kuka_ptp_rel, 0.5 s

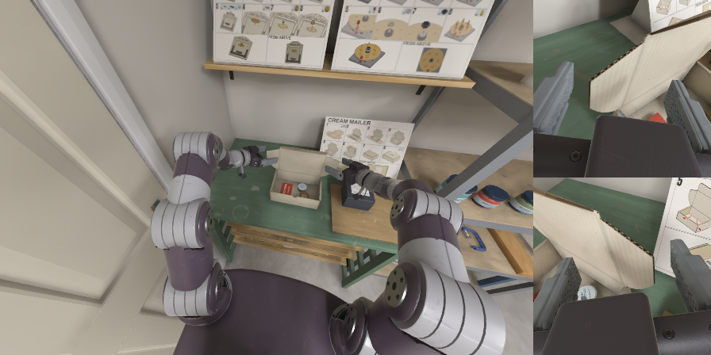R joints 14 14 68 52 -81 -53 49, 627 -152 192, 71 63 -33, 67 -74 1, 88. L joints 14 31 30 83 -73 -55 36, 629 150 192, 70 -63 -33, -67 -74 -1, 89. Torso joints 713. Base. Camera 19 18 736, 64 15 -75, 23 -97 0

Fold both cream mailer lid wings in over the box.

R: PTP_REL {A1 -4.20, A2 8.45, A3 -4.17, A4 -5.74, A5 1.89, A6 3.56, A7 0.96}
R: GRIP(85.1)
L: PTP_REL {A1 -4.06, A2 5.84, A3 -1.85, A4 -5.96, A5 2.60, A6 3.05, A7 1.44}
L: GRIP(85.8)
